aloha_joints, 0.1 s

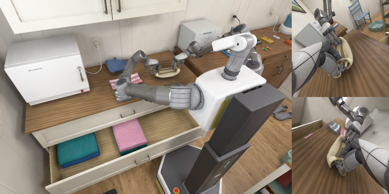R joints 90 58 -120 92 1 29 74, 632 -127 506, 3 19 -98, 12 98 19, 6, tips 17 40 134, 26 62 136, 7 62 136, -11 55 131. L joints 57 40 -52 71 -71 63 116, 650 54 506, 0 -19 -98, -1 98 -19, 7, tips 17 -39 134, 25 -61 136, 7 -63 135, -12 -55 131. Torso joints 679. Base. Camera -358 633 1375, 63 -31 -71, -42 -91 3
[0.986, 0.691, -0.905, 1.235, -1.246, 1.104, 2.017, 0.06, 0.017, -0.039, 0.134, 0.025, -0.061, 0.136, 0.007, -0.063, 0.135, -0.012, -0.055, 0.131, 1.565, 1.006, -2.099, 1.599, 0.021, 0.509, 1.288, 0.06, 0.017, 0.040, 0.134, 0.026, 0.062, 0.136, 0.007, 0.062, 0.136, -0.011, 0.055, 0.131, 0.679, 0.000, 0.000, 0.000]

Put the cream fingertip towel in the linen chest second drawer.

[0.981, 0.759, -0.892, 1.317, -1.240, 1.115, 2.065, 0.00, 0.018, -0.053, 0.129, 0.023, -0.050, 0.132, 0.007, -0.057, 0.133, -0.012, -0.053, 0.130, 1.621, 1.005, -2.115, 1.655, 0.007, 0.476, 1.336, 0.00, 0.018, 0.055, 0.128, 0.024, 0.053, 0.132, 0.006, 0.055, 0.133, -0.011, 0.054, 0.131, 0.680, 0.000, 0.000, 0.000]
